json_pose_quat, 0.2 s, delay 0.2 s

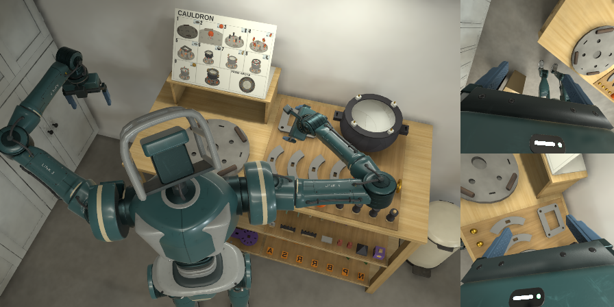R 414 -393 261, 63 17 -76, 73 -48 49, 110. L 486 314 403, 0 0 -100, 0 -100 0, 110. Base. Camera -483 -111 1469, 55 -3 -84, -10 -99 -4
{"right": {"position": [0.414, -0.393, 0.261], "rotation": [0.100, 0.794, 0.499, 0.332], "gripper": 0.110}, "left": {"position": [0.486, 0.314, 0.403], "rotation": [0.001, 1.000, 0.001, 0.000], "gripper": 0.110}, "base": [0.000, 0.000, 0.000]}

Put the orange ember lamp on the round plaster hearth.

{"right": {"position": [0.301, -0.461, 0.225], "rotation": [0.041, 0.931, 0.334, 0.140]}}
